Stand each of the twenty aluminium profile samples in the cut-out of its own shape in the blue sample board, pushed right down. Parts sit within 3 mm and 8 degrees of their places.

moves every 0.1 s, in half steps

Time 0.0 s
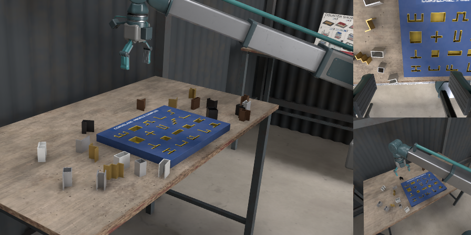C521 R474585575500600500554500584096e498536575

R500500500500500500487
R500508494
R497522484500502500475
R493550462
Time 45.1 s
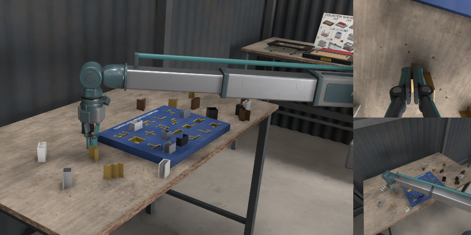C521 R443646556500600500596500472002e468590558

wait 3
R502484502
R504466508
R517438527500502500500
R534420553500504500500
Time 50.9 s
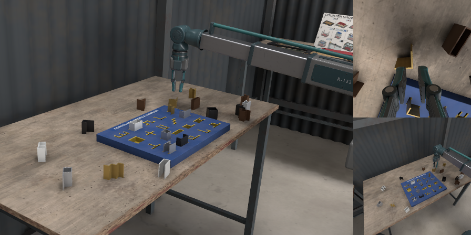C521 R511633680500600500599500484017e532579668

hold
hold
hold
R500512502
R500526504
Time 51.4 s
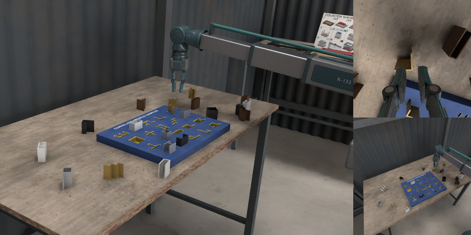C521 R511634681500600500599500484017e532579668

R500548504
R500560504
R500556502
R500542500
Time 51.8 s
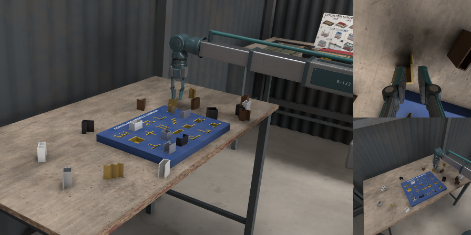C521 R511643681500600500599500484017e532587669

R500522500
R500512500
hold
hold
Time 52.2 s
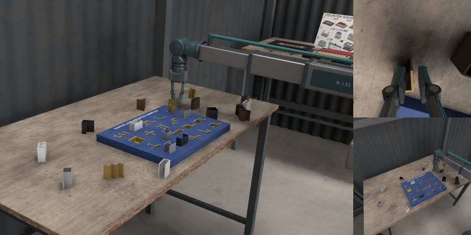C521 R511646681500600500599500484017e532590669

R500500500500500500483
hold
hold
hold
hold
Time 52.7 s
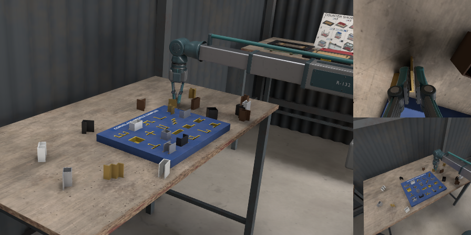C521 R511646681500600500599500484003e532590669

hold
hold
hold
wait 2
R500484500
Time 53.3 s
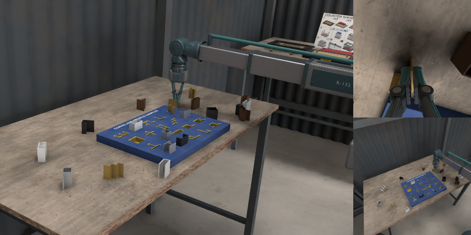C521 R511646681500600500599500484002e532590669

R500464498
R498430488500502500500
R491408470500506500500
R479414427500514500500
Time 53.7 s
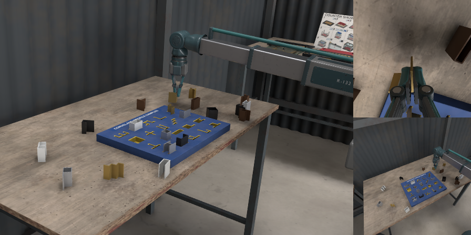C521 R510636680500600500599500483002e532581667

R470442385500524500500
R463472355500536500500
R460490345500542500500
R460500345500544500500
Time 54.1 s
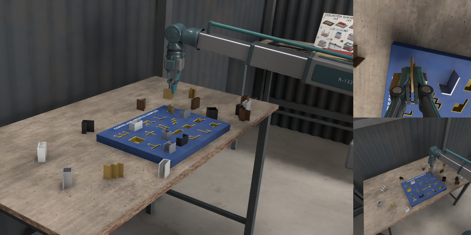C521 R505629660500600501595500468002e527575647

R461506351498540500500
R467524375498532500500
R475542407498520500500
R486548448500510500500
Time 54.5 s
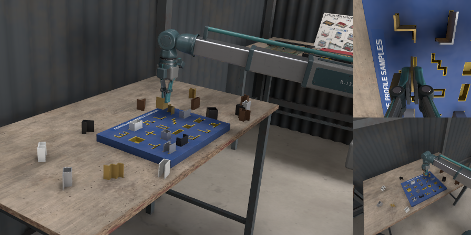C521 R499632634501600500584500446002e522578627

R493542478
R500526496
hold
R500502500
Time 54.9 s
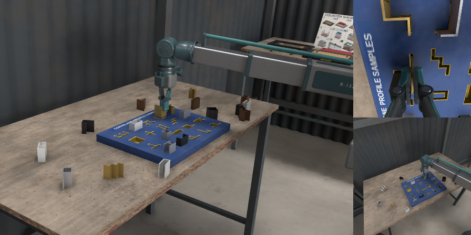C521 R498638631501600500583500445002e522583624

hold
hold
R500500498502500500500
R498502498506500498500
R498506498508500496500
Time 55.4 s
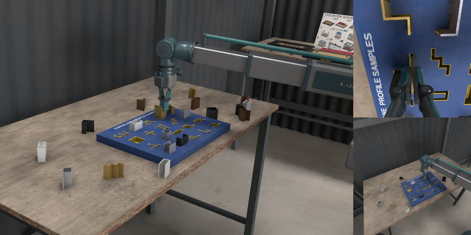C521 R498638631501600502583500445002e521583624

R498510498
R500514498
R500514500
R500514500
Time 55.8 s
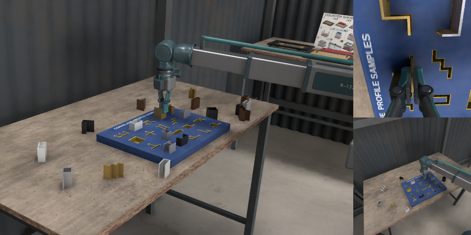C521 R498640631502600504583500445002e520584622

R500514500
R500514500
R500514500
R500514500
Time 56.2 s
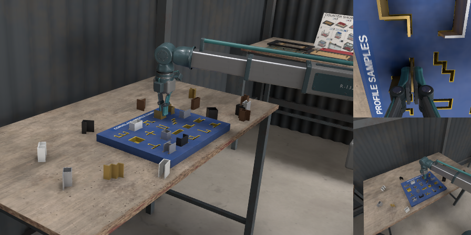C521 R497643631502600504583500445002e520587622

R500512500
hold
hold
R500504500500500500510
R500504500500500500508
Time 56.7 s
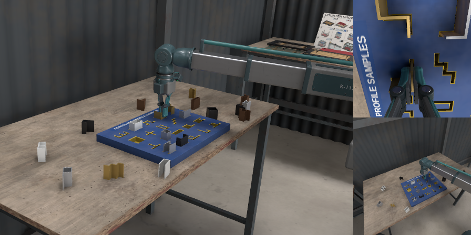C521 R498644631502600504583500445002e520588622

hold
hold
hold
hold
R500486500
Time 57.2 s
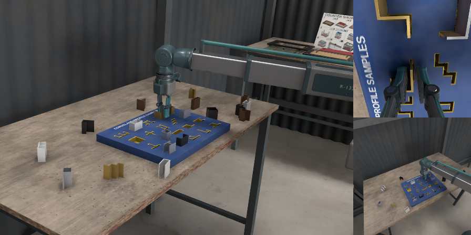C521 R497644631502600504583500445014e520588622

R500470502
R498438504
R493414514
R474414549498500500500
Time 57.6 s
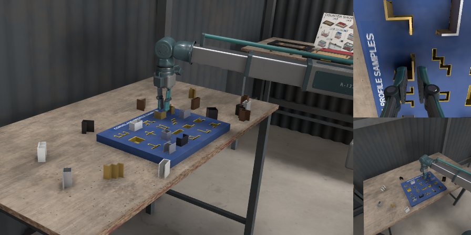C521 R497635632502600504583501445014e520580623

R453434586498502500503
R436464616496502500500
R431484629496504502500
R433500629
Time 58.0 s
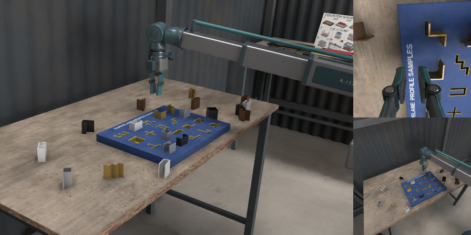C521 R487626649502600502583500444017e510572640

R434510622496502504500
R444522606
R455532584498502502500
R472536551
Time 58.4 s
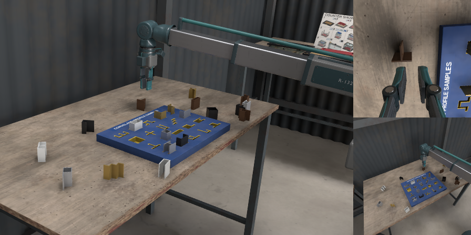C521 R477629668500600500582500443017e500575659

R487532526
R496520510
hold
hold
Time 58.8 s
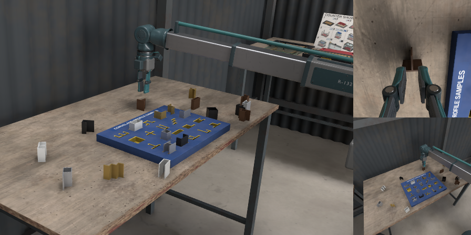C521 R475634672500600500582500443017e498579662

hold
R500512500
R500526500
R500548500
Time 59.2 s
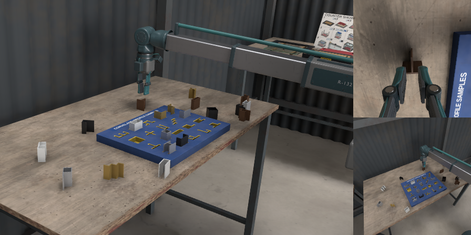C521 R475636672500600500582500443017e498580662

R502560500
R502556500
R500540500
R500522500
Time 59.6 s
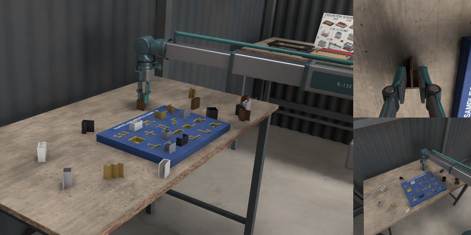C521 R475645672500600500582500443017e498589662

R500512500
hold
hold
R500500500500500500483
hold
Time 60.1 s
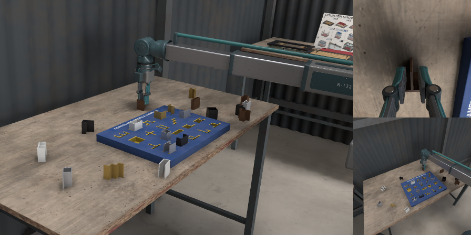C521 R475646672500600500582500443017e498590662

hold
hold
hold
hold
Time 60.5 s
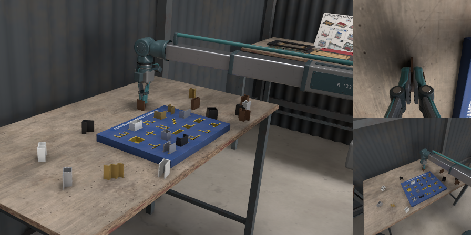C521 R475646672500600500582500443002e498590662

hold
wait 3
R500486500
R500468496500498500500
R503438478500494500500
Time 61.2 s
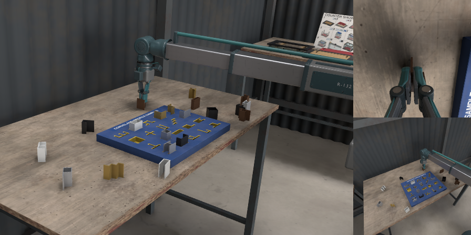C521 R475644672500600500582500443002e498588662

R506420452500486500500
R513422411500472500500
R518438379500460500500
R519464357500450500500
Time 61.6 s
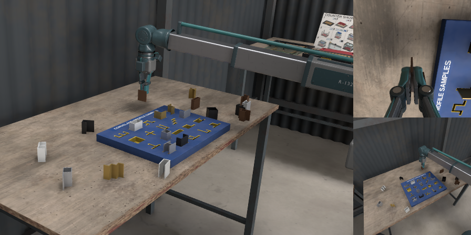C521 R477631659500600500589500455002e501577650

R521480351500444500500
R521492351500436500500
R519496353500428500500
R519498355498420498500
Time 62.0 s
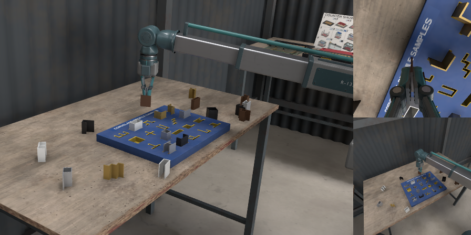C521 R481629633500600501600500492002e505574626

R519500359498416498500
R519500359498416500500
R519500359500418500500
R519500355500422500500
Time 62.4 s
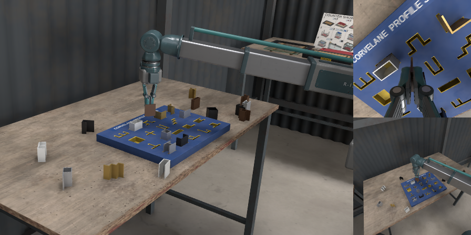C521 R485629607500600500591500542002e509575604

R519502353500428500500
R521508353498436500500
R521516357498446500500
R517528375498458498500
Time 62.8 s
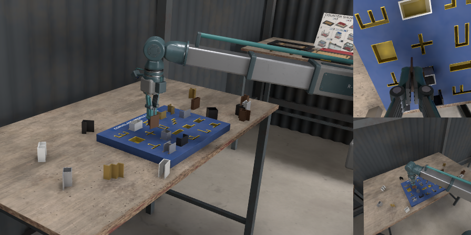C521 R488629585500600500570500572002e513576581

R512538401500470500500
R508540438500482500500
R505536468
R502522488
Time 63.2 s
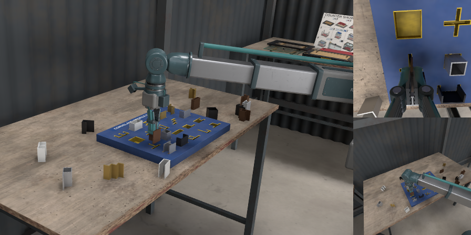C521 R490636568500600501556500583002e515581569

hold
hold
hold
hold
R500506500
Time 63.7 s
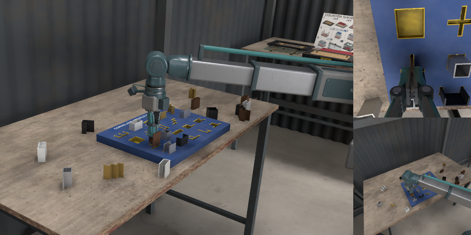C521 R490638568500600500556500583002e515583569

R500512500
R500522500
R500528500
R502528500
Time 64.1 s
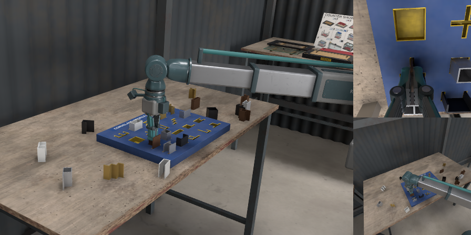C521 R490641568500600500556500583002e515585569

R502524500
R500514500500498500500
hold
hold
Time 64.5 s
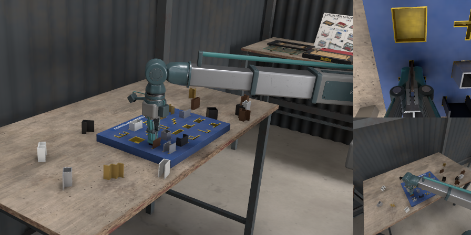C521 R490644568500600500555500584002e515588569

hold
R500504500500500500510
R500504500500500500508
hold
hold
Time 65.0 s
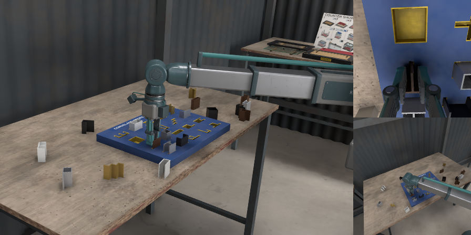C521 R490644568500600500555500584016e515588569

hold
hold
hold
hold
hold
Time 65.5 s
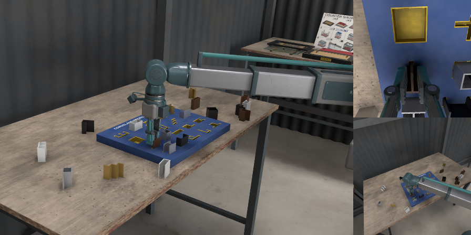C521 R490644568500600500555500584014e515588569

R500484502
R500462500
R498422496
R491398482500498500500
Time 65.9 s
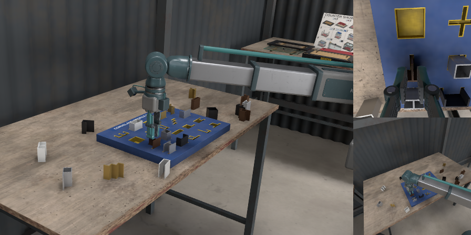C521 R490636567500600500555500584014e515583569

R468412443500492500500
R442446398500484500503
R421480367500478500500
R415494355500474500500
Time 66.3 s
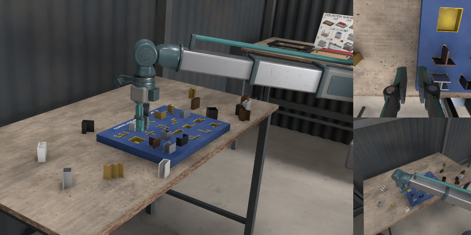C521 R480626550500600500546500589017e507572556

R417502355500474500500
R419508359500476500500
R429520374500480500500
R440530396498484500500
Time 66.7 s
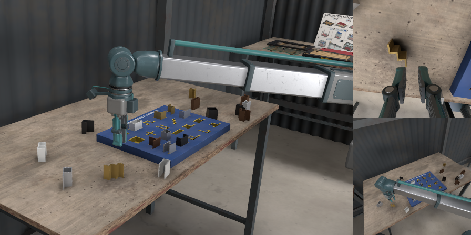C521 R467628526500600501534499594017e492573533

R462536433
R479536465
R493524486
hold
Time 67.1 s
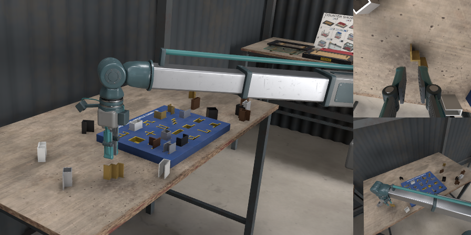C521 R463634519500600500531500595017e487579525

hold
R500500500
hold
R496500500
R484504505502498500500
R472510509
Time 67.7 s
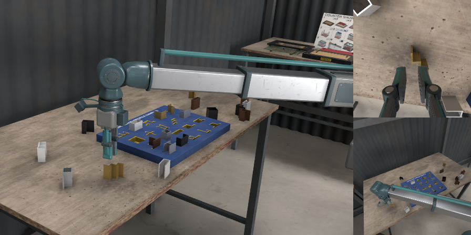C521 R461634519500600500530500595017e486579525

R468538511
R476562509
R486568505
R496552500
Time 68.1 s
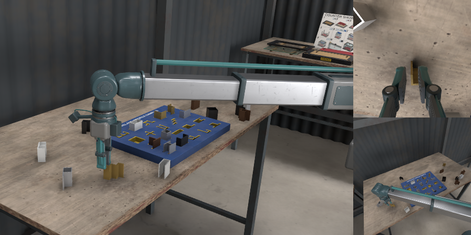C521 R457643521500600501530499595017e482587526

R500528500
R500514500
hold
R500502500
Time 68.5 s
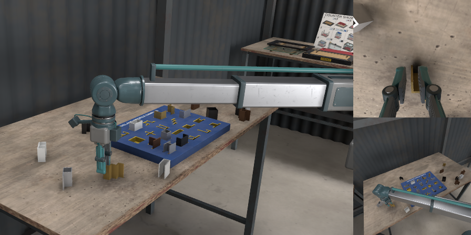C521 R457646521500600501530499595017e482590526

R500500500500500500483
hold
hold
hold
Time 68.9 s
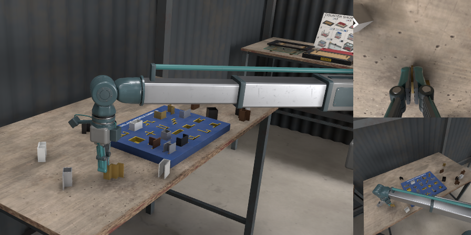C521 R457646521500600501530499595003e481590526

hold
hold
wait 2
R502486502
R504470506498498500500
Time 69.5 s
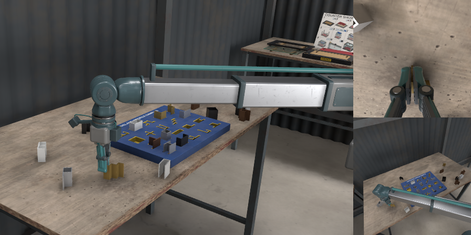C521 R457646521500600501530499595002e482590526

R515440525498492500500
R526422549500486500500
R543422582500476500500
R558438610500468500500
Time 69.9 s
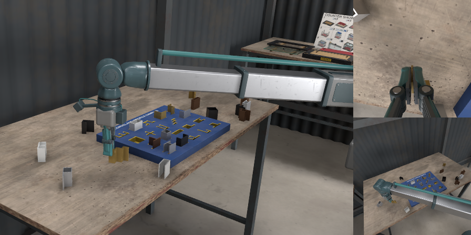C521 R461634528500600500523500597002e486579533

R569462628500460500500
R571478634500454500500
R573490633500448500500
R571496634502442500500
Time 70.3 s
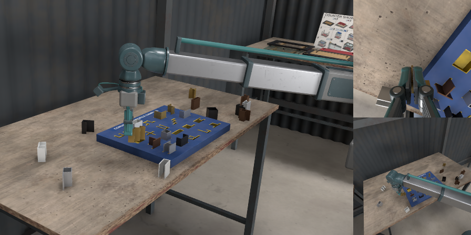C521 R473629551500600499496501600002e498575554

R571500636502436500500
R571500634502432500500
R571500634500432498500
R571500632500434498500
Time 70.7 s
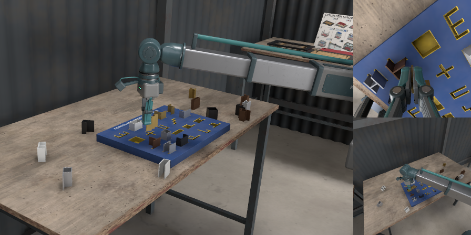C521 R486629575500600500457500590002e511575575

R571500634500438500500
R571502634502442500500
R571506634502450500500
R569514630502456500500
